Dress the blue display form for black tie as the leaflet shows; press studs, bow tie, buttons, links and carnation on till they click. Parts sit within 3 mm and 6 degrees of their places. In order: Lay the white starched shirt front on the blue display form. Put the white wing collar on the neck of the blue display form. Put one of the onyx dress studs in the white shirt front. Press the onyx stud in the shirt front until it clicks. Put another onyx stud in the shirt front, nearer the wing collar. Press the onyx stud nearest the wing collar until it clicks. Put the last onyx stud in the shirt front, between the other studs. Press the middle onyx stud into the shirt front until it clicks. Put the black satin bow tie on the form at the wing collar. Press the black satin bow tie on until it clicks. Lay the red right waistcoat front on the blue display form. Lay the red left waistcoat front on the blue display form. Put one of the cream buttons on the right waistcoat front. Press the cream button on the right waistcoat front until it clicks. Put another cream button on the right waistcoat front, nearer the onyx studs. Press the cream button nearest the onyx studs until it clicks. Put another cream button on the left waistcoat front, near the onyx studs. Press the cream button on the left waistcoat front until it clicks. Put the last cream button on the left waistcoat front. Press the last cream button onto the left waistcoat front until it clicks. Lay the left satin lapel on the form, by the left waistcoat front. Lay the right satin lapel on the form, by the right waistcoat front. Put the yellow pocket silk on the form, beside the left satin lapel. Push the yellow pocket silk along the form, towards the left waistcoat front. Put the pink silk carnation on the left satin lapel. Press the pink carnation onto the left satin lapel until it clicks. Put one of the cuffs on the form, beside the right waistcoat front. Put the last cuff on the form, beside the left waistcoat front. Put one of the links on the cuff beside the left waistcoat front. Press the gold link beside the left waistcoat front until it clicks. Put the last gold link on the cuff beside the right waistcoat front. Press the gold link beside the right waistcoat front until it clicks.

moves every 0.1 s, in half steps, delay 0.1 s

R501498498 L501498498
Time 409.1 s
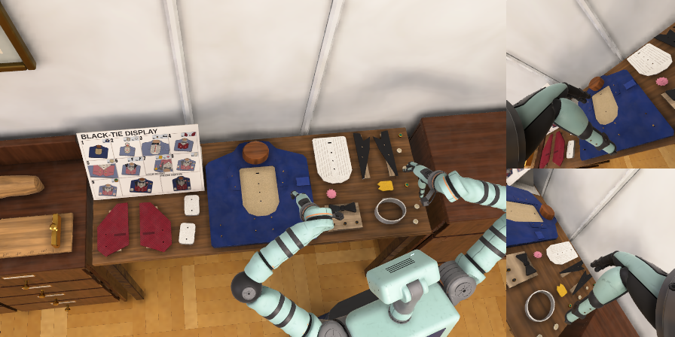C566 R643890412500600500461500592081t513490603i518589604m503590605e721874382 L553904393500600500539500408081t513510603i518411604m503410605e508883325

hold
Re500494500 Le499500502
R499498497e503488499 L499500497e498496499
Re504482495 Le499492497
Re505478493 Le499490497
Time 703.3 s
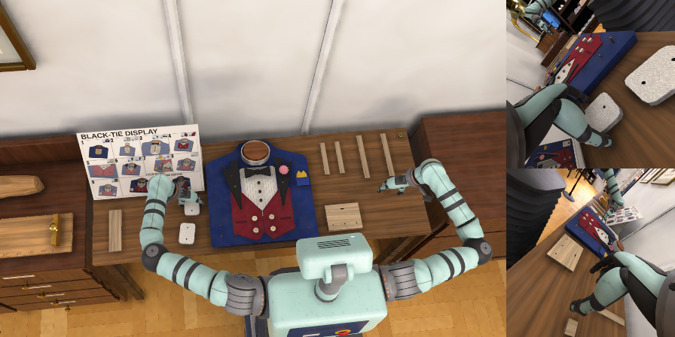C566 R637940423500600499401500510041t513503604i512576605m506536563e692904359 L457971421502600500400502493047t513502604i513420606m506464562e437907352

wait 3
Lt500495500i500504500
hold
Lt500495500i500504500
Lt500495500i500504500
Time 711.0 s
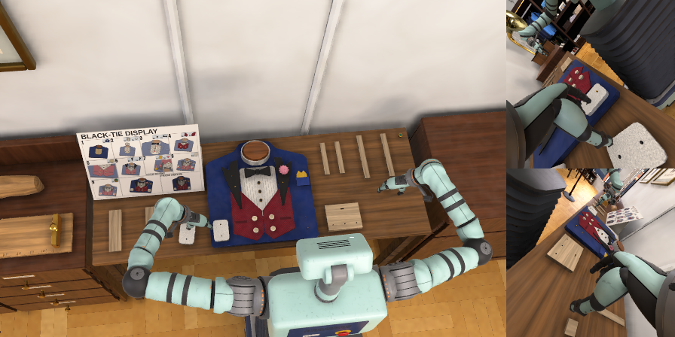C566 R637940423500600499401500510041t513503604i512576605m506536563e692904359 L465957393502600500400502499047t513501605i513420606m506464562e428887330

L458526497500506500500
L466528496500504500500
L474522495500504502500
L480516496
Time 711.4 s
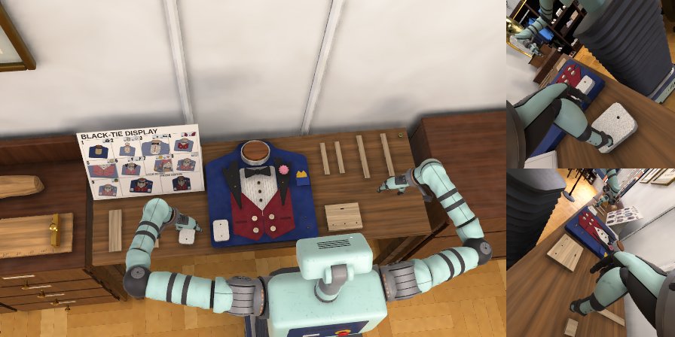C566 R637940423500600499401500510041t513503604i512576605m506536563e692904359 L456963393502600500400502504047t513501605i513420606m506464562e428890330

L488510497
L494504497
hold
hold
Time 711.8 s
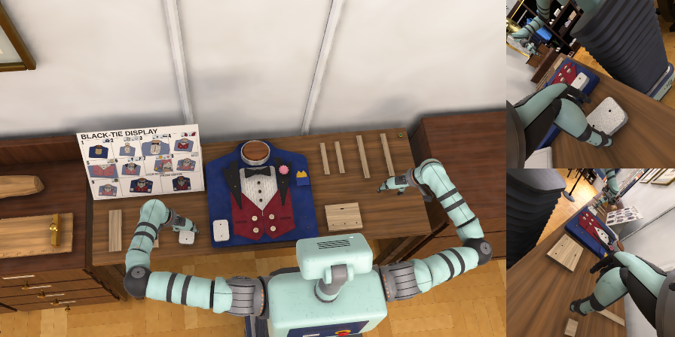C566 R637940423500600499401500510041t513503604i512576605m506536563e692904359 L454966392502600500400502504047t513501605i513420606m506464562e428892331

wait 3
L500506500500502498500
L502514500
L502516500
L500514498
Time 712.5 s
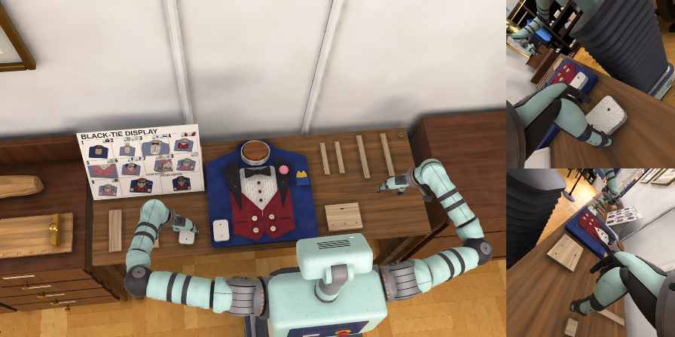C566 R637940423500600499401500510041t513503604i512576605m506536563e692904359 L454968393503600500400503505047t513501605i513420606m506464562e428894331

L500512498
L500508498
L500504498
hold
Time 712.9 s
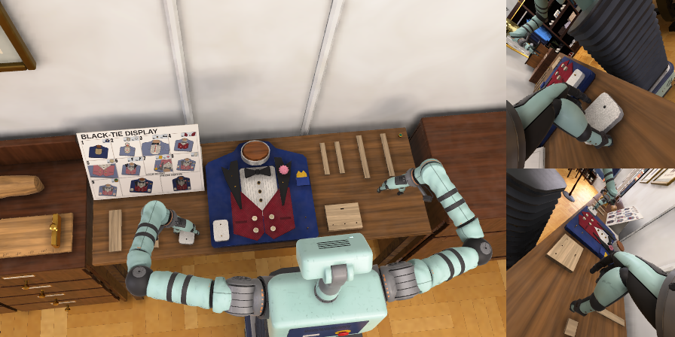C566 R637940423500600499401500510041t513503604i512576605m506536563e692904359 L454971393503600500400503505047t513501605i513420606m506464562e429896332

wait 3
Lt500496500i500504500
hold
Lt500496500
Lt500497500i500504500
Lt500497500
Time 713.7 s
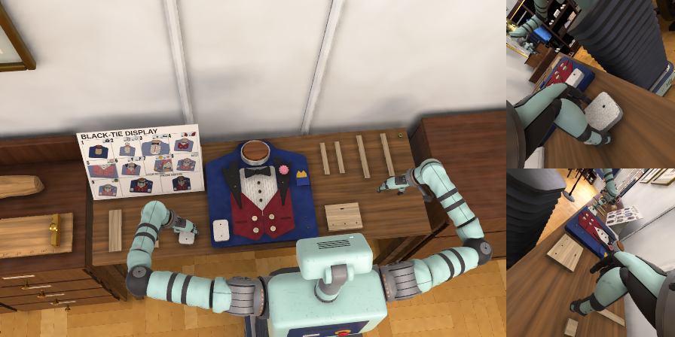C566 R637940423500600499401500510041t513503604i512576605m506536563e692904359 L454971393502600500400502505042t513498605i513424606m506464562e429896332

Lt500497500i500504500
Lt500497500i500504500
Lt500497500
Lt500501500i500499500
Lt500497500i500503500
Lt500493500i500508500m500500498
Lm500500497
Lt500492500i500508500
Lm500500497
L500490498m500500497
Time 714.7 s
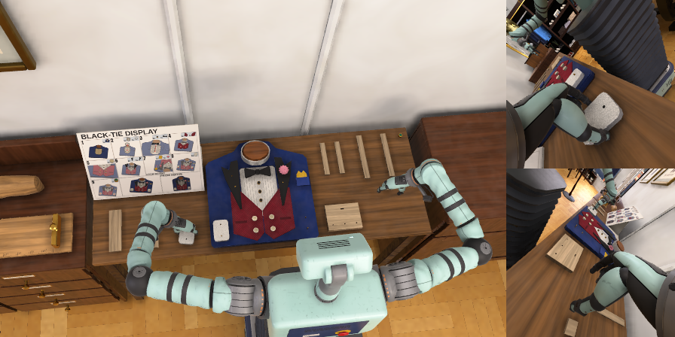C566 R637940423500600499401500510041t513503604i512576605m506536563e692904359 L454971393502600500400502505035t513494605i513429606m506464559e429896332

L500478498
L510466499
L528458501500498500500m500500497
L544452501
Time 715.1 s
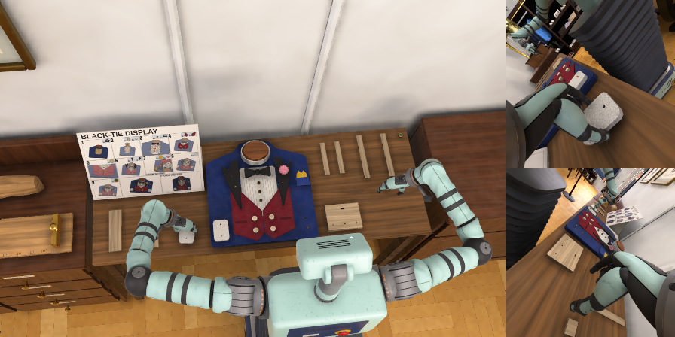C566 R637940423500600499401500510041t513503604i512576605m506536563e692904359 L455967393502600500400502505035t513494605i513429606m506464556e428894331

L560448503500496500500
L570458504
L576476505500496498500m500499499
L574490505500494498500
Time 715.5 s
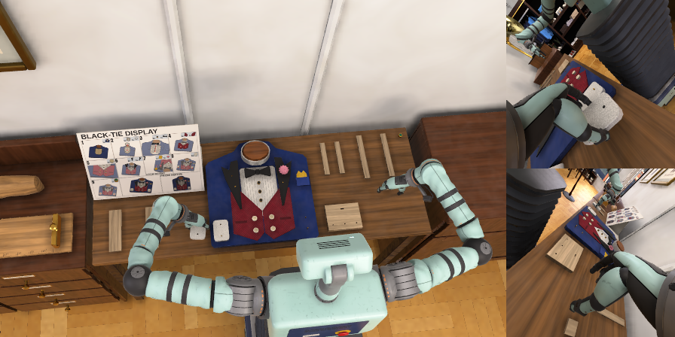C566 R637940423500600499401500510041t513503604i512576605m506536563e692904359 L467958394501600500400501503035t513494605i513429606m506464554e428889331

L568494504e504512521
L560496503500496498500e504510521
L552496502500496498500
L540498501
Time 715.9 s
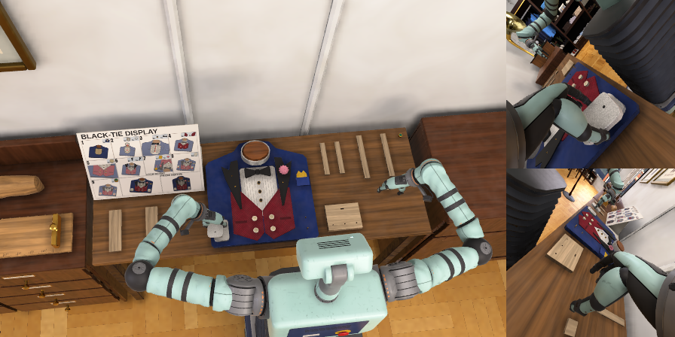C566 R637940423500600499401500510041t513503604i512576605m506536563e692904359 L481956395502600500400502500035t513494605i513429606m506463553e429891335

L532498500500498500500
L522498499
L508496499
hold
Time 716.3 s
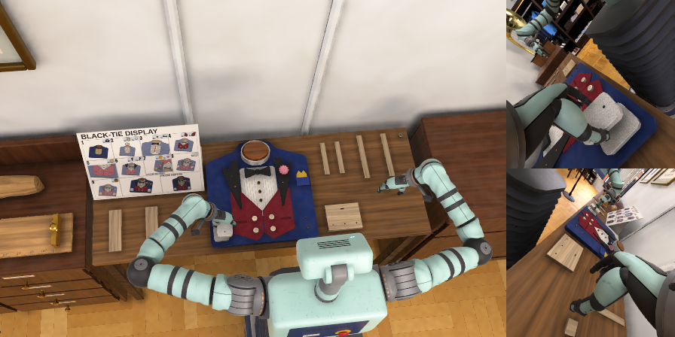C566 R637940423500600499401500510041t513503604i512576605m506536563e692904359 L490957396502600500400502498035t513494605i513429606m506463553e430893338

hold
hold
B500496500
B500485500
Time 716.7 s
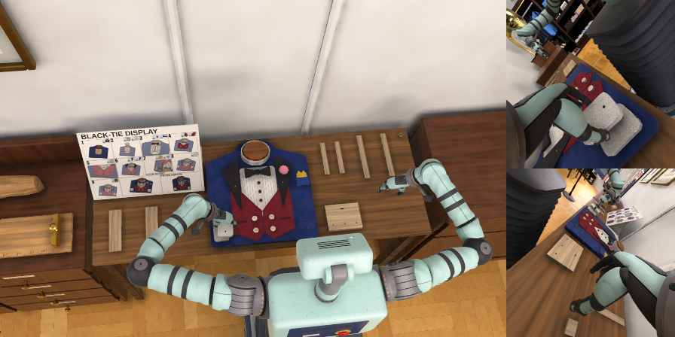C566 R637940423500600499401500510040t513503604i512576605m506536563e692904359 L490957396502600500400502498035t513494605i513429606m506463553e430893338

B500471500
B500458500
B500449500
B500445500
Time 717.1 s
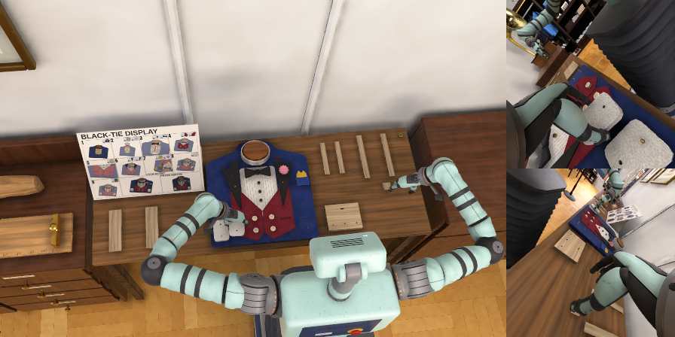C566 R651939424500600499401501510040t513503604i512576605m506536563e703904360 L503957397502600500400502498035t513494605i513429606m506463553e441893340

B501446500
B501453500
B500466500
L488502497 B500480500
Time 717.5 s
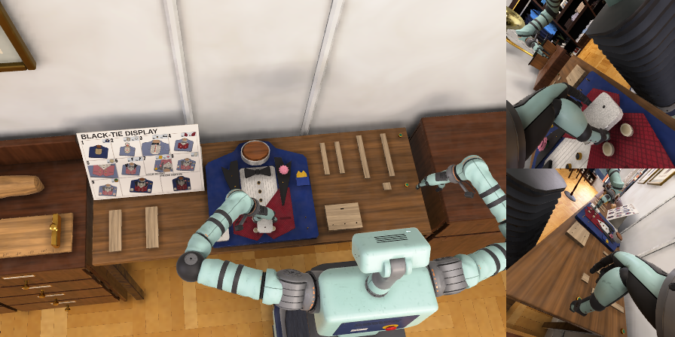C566 R673940427499600499401499510041t513503604i512576605m506536563e726904363 L526956400501600500400501498035t513494605i513429606m506463553e464893342

hold
hold
hold
hold
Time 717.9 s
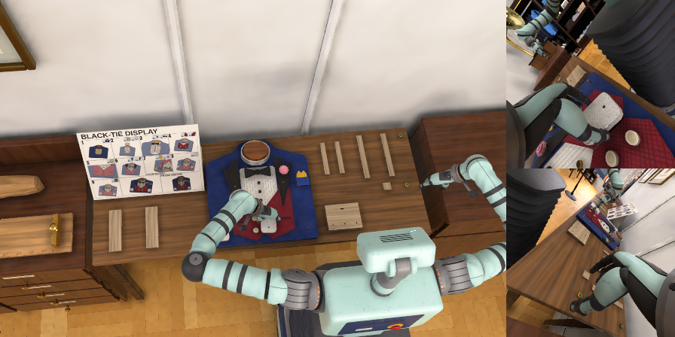C566 R676939427500600499401500510040t513503604i512576605m506536563e731904363 L528957400502600500400502498035t513494605i513429606m506463553e469893342

hold
hold
hold
hold
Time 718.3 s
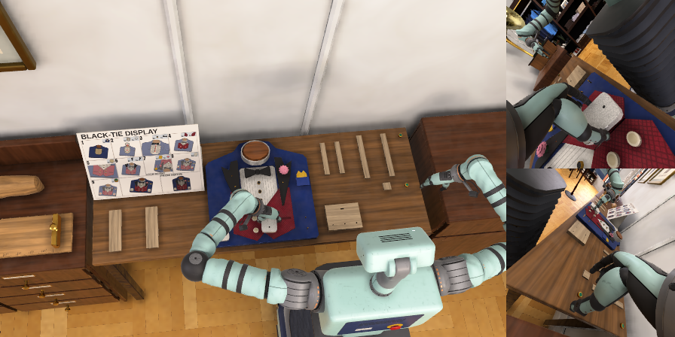C566 R677940428500600499401500510041t513503604i512576605m506536563e731904363 L530957400502600500400502498035t513494605i513429606m506463553e469893343

hold
L510498499
L524498499500498500500
L538496501
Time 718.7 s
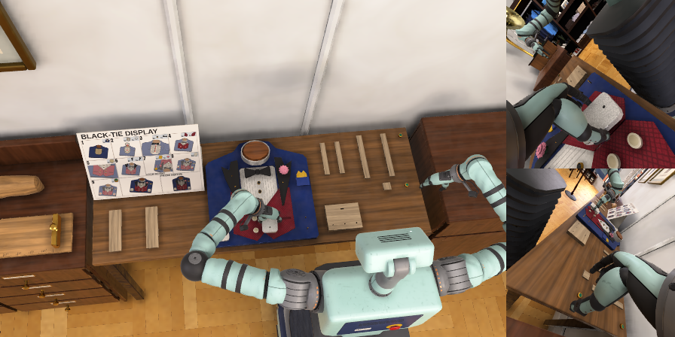C566 R677940427500600499401500510041t513503604i512576605m506536563e731904363 L530957400502600500400502498035t513494605i513429606m506463553e469894343

L548496502500498500500
L560498503500496500500
L568498504502496500500
L568498502502496498500
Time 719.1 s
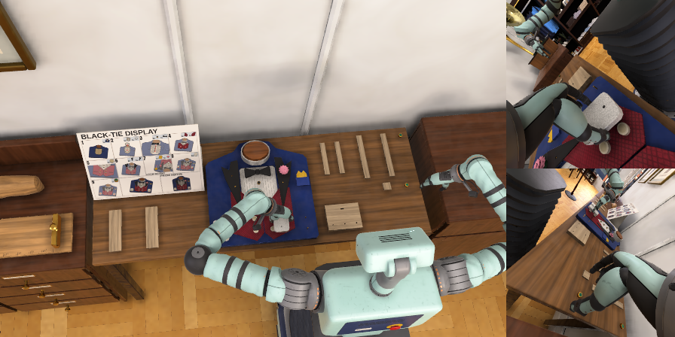C566 R677940427500600499401500510041t513503604i512576605m506536563e731904363 L541957401502600499400502495035t513494605i513429606m506463553e471897349

L566498502500496498500
L560500503500496500500
L552506500500496500500
L542508499
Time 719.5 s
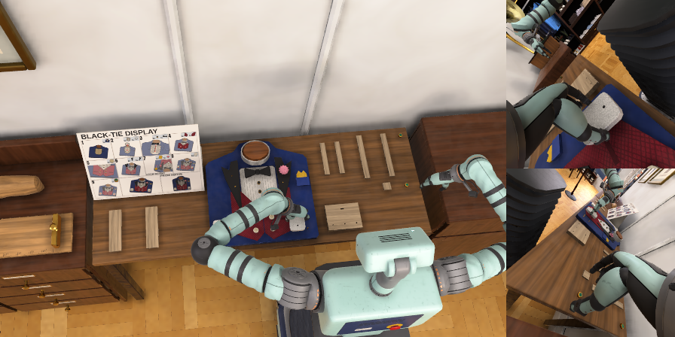C566 R677940428500600499401500510041t513503604i512576605m506536563e731904363 L557958402502600499400502492035t513494605i513429606m506463553e475903358

L536508500502498498500
L528506501
L520504498500498500500
L510502499
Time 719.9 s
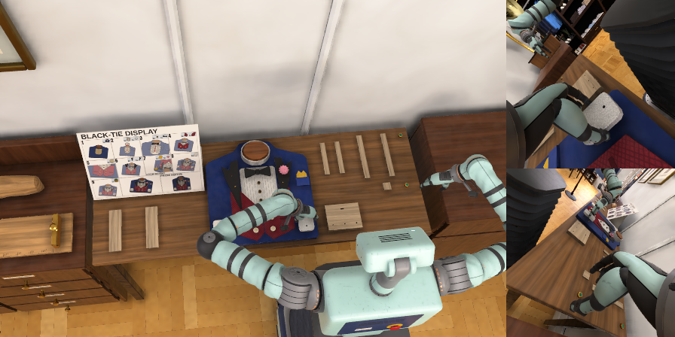C566 R677940427500600499401500510041t513503604i512576605m506536563e731904363 L564960403502600500400502491035t513494605i513429606m506463553e479907363

hold
L500498498
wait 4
Lt499492499i501507499
hold
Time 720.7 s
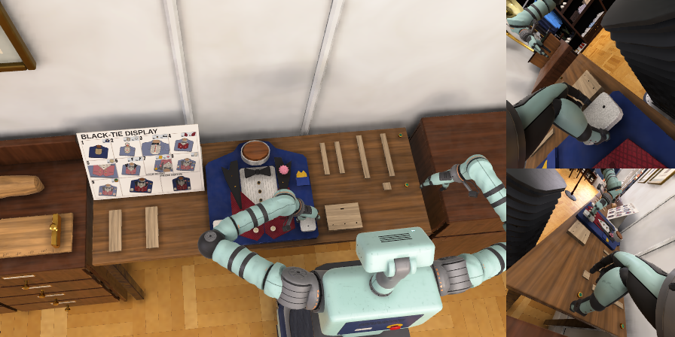C566 R677940427500600499401500510041t513503604i512576605m506536563e731904363 L565960403502600500401502490035t513494605i513429606m506463553e480908364

hold
hold
L498502498
L498508496500498500500
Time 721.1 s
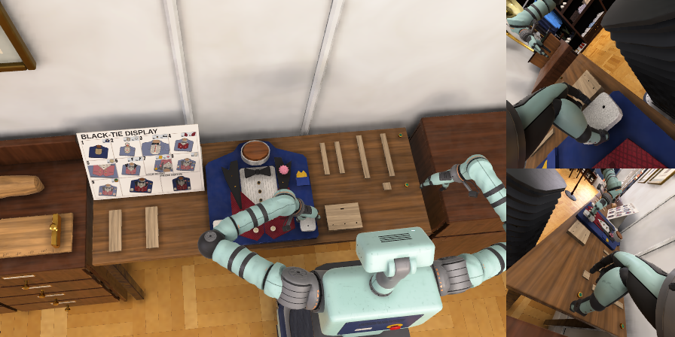C566 R677940427500600499401500510041t513503604i512576605m506536563e731904363 L565960403502600500401502490035t511493604i513429605m506463553e480908364

L500510496
L500508498
L498508498t501493500
L498508498
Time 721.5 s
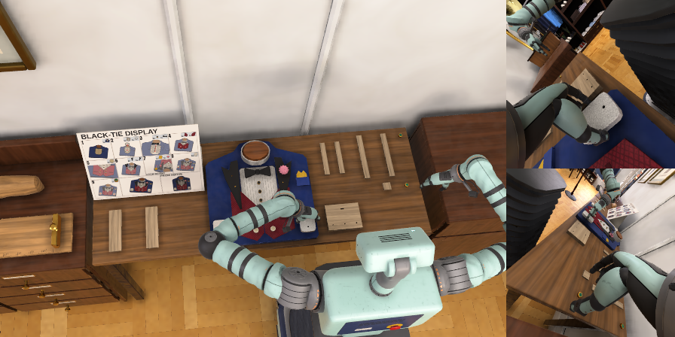C566 R677940427500600499401500510041t513503604i512576605m506536563e731904363 L565963403502600500401502489035t511493604i513429605m506463553e480909364

L498508498
L500508498
L500506498
L498502498
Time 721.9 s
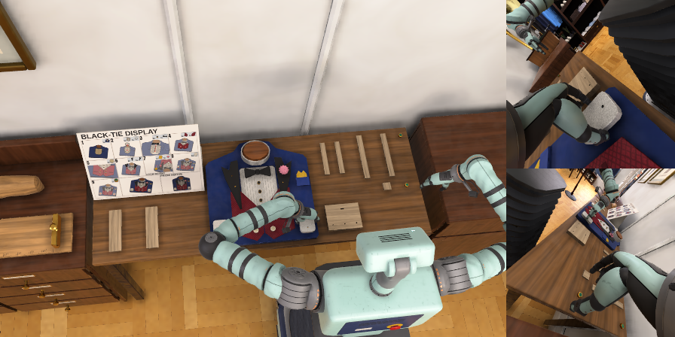C566 R677940427500600499401500510041t513503604i512576605m506536563e731904363 L565965403502600500401502489035t512493604i513429605m506463553e481911363

L498500498
hold
hold
Lt502492500
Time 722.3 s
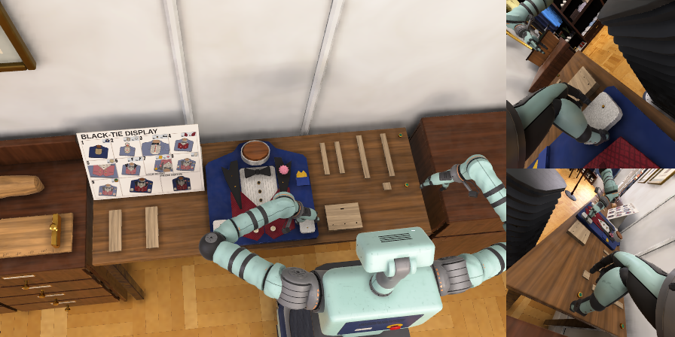C566 R677940427500600499401500510041t513503604i512576605m506536563e731904363 L565966403502600500401502489035t512493604i513429605m506463553e481911363

hold
hold
hold
Rt500497500i500504500
Rt500492500i501509500
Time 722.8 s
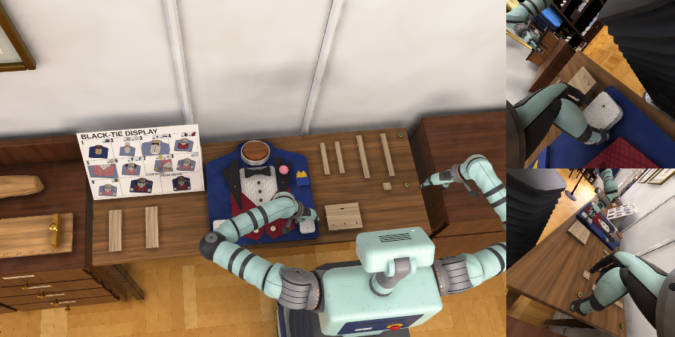C566 R677940428500600499401500510041t513503604i512576605m506536563e731904363 L565966403502600500401502489035t513493604i513429605m506463553e481911363

Rt500488499i501512499
Rt500489499i501509499
hold
hold
hold
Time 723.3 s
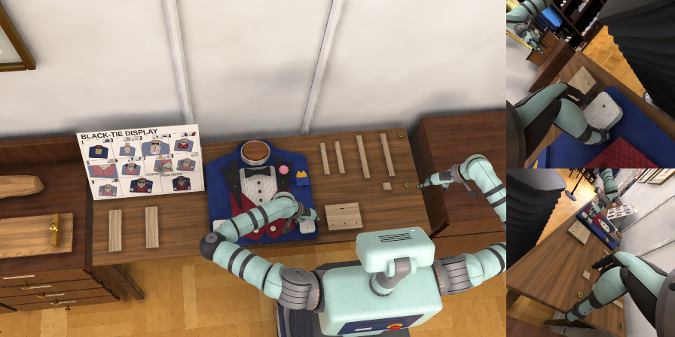C566 R677940427500600499401500510060t513490603i513588604m506536563e731904363 L565966403502600500401502489035t513493604i513429605m506463553e481911363

hold
hold
R493508507500504500500t500508501i499496501 Lt500495500i500505500
R486518518500510502500t500512498i499490497 Lt500499500i500501500
R481528528502516502500t500515492i500488492 L500498498t500501500i500499500
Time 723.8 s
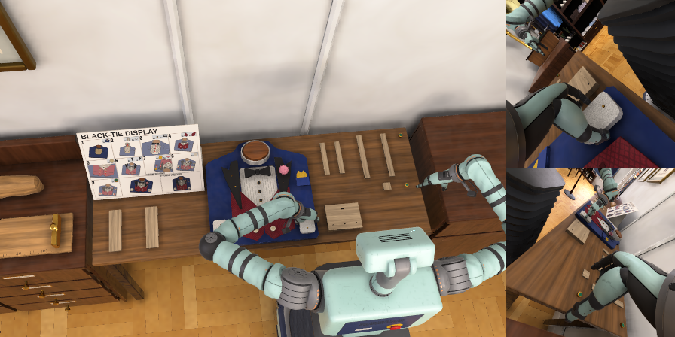C566 R676941428500600499401500511058t513491603i513586605m506536563e731905364 L565966403502600500401502489035t513493604i513429605m506463553e481911363

R474534535504520502500t500513487i500490489 Lt500502500i500498500
R469528541503524504500t500510488i500491488 Lt500502500i500498500
R469518543503526504500t501511493i501490493 Lt500503500i500497500
R473512537504524502500t501510497i501490496 L498498498t500505500i500495500m500501503
